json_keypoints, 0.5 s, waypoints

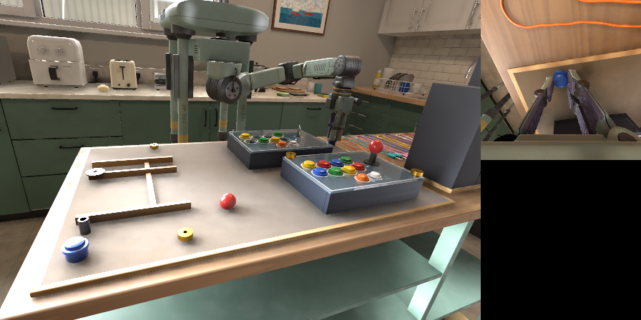R 504 345 50, 0 0 -100, 98 -17 0, 23. Base. Camera 1235 -357 305, -85 38 -38, 38 92 8
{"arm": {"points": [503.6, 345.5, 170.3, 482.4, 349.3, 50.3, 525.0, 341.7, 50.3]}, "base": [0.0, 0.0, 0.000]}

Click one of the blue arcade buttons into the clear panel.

{"arm": {"points": [503.9, 341.2, 191.2, 487.6, 343.9, 71.1, 520.3, 338.4, 71.2]}, "base": [-0.6, -0.1, 0.000]}
